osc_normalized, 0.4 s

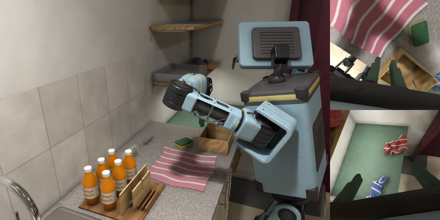R 407 -551 1284, 35 -50 -79, -82 -58 0, 110. L 363 81 1114, 1 0 -100, 63 -78 1, 22. Base. Camera -213 1161 1659, 56 -75 -36, -81 -59 -2

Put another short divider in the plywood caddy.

[0.000, 0.000, 0.000, 0.000, 0.000, 0.000, -1.00, 0.041, 0.519, 0.001, -0.004, 0.005, 0.390, 0.60, 0.000, 0.000, 0.000]
